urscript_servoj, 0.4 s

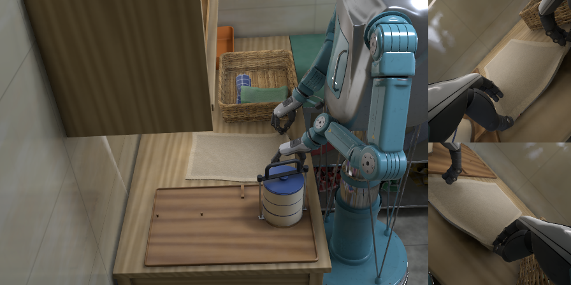R joints 1 31 -62 112 -21 -66 68, 270 -106 28, 0 0 -100, 99 10 0, 0, tips 15 47 122, 21 57 126, 3 56 124. L joints 6 34 -70 112 -25 -67 76, 272 105 33, 6 -1 -100, -99 10 -6, 47, tips 15 -16 125, 21 -78 126, 4 -78 126. Torso joints 455. Base. Camera 410 1417 1221, 6 -78 -63, -100 -2 -7
servoj([0.0163, 0.5441, -1.0808, 1.9481, -0.3725, -1.1452, 1.1855]) # right
rq_move(255) # right
set_thumb([0.015, 0.047, 0.122]) # right
set_index([0.021, 0.057, 0.126]) # right
set_middle([0.003, 0.056, 0.124]) # right
servoj([0.1037, 0.5858, -1.2207, 1.9526, -0.4382, -1.1718, 1.3271]) # left
rq_move(130) # left
set_thumb([0.015, -0.016, 0.125]) # left
set_index([0.021, -0.078, 0.126]) # left
set_middle([0.004, -0.078, 0.126]) # left
set_torso([0.455])
set_base([0.000, 0.000, 0.0000])

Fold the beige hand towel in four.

servoj([0.0166, 0.5442, -1.0805, 1.9480, -0.3712, -1.1454, 1.1852]) # right
set_thumb([0.020, 0.075, 0.105]) # right
set_index([0.020, 0.032, 0.113]) # right
set_middle([0.005, 0.046, 0.119]) # right
servoj([0.0799, 0.6068, -1.2090, 1.9663, -0.4751, -1.1709, 1.3606]) # left
rq_move(129) # left
set_base([0.000, 0.000, 0.0003])
